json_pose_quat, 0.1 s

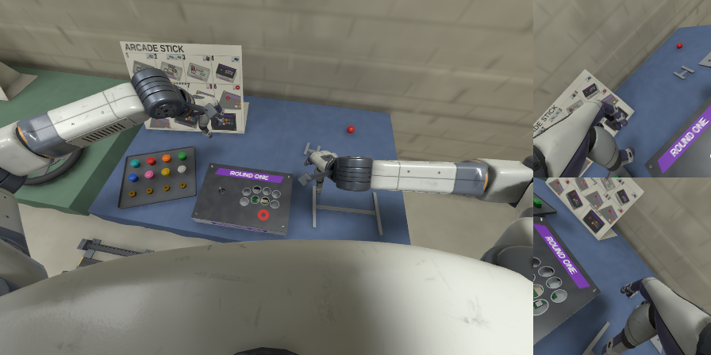R 413 -174 164, 0 0 -100, 99 14 0, 95, tips 15 -9 124, 23 101 126, 6 102 126, -10 40 66, -21 39 60. L 538 139 273, 0 0 -100, -91 41 0, 38, tips 15 -21 124, 24 -73 125, 6 -74 125, -10 -40 66, -22 -39 60. Base. Head -3 62. Camera 114 -3 728, 47 -2 -88, -5 -100 0
{"right": {"position": [0.413, -0.174, 0.164], "rotation": [0.000, -0.656, -0.755, 0.001], "gripper": 0.095, "thumb": [0.015, -0.009, 0.124], "index": [0.023, 0.101, 0.126], "middle": [0.006, 0.102, 0.126], "ring": [-0.010, 0.040, 0.066], "little": [-0.021, 0.039, 0.060]}, "left": {"position": [0.538, 0.139, 0.273], "rotation": [0.001, -0.545, 0.838, 0.000], "gripper": 0.038, "thumb": [0.015, -0.021, 0.124], "index": [0.024, -0.073, 0.125], "middle": [0.006, -0.074, 0.125], "ring": [-0.010, -0.040, 0.066], "little": [-0.022, -0.039, 0.060]}, "base": [0.000, 0.000, 0.000], "head": [-0.050, 1.081]}

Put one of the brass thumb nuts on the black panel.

{"right": {"position": [0.413, -0.174, 0.163], "rotation": [0.001, -0.657, -0.754, 0.002], "thumb": [0.015, -0.008, 0.125], "index": [0.023, 0.102, 0.126]}, "left": {"position": [0.525, 0.176, 0.229], "rotation": [0.001, -0.518, 0.855, 0.000], "gripper": 0.037, "thumb": [0.015, -0.020, 0.124], "middle": [0.007, -0.073, 0.125], "ring": [-0.010, -0.041, 0.066], "little": [-0.021, -0.039, 0.060]}}
